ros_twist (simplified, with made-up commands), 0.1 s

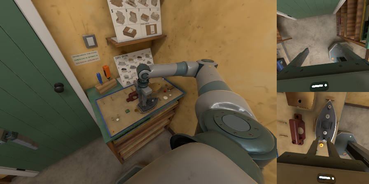R 466 -314 90, 0 -1 -100, -100 2 0, 36. L 497 345 142, 0 0 -100, 0 -100 0, 128. Base. Head -34 44. Camera 123 -46 621, 59 -40 -70, -56 -83 0

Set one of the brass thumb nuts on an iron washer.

right_twist: {linear: {x: 0.007, y: 0.093, z: -0.067}, angular: {x: 0.00, y: 0.00, z: 0.00}}
right_gripper: {position: 0.036}
left_twist: {linear: {x: 0.000, y: 0.000, z: 0.000}, angular: {x: 0.00, y: 0.00, z: 0.00}}
left_gripper: {position: 0.128}
cmd_vel: {linear: {x: 0.000, y: 0.000}, angular: {z: 0.00}}
head: {pan: 0.00, tilt: 0.00}
